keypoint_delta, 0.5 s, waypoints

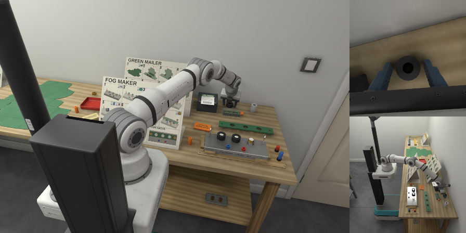R 366 717 1180, 16 91 39, 93 -1 -37, 58. Base. Camera 734, 2 57 82, 100 -3 0

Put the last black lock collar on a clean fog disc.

R500500501526501489475502509 B500500500
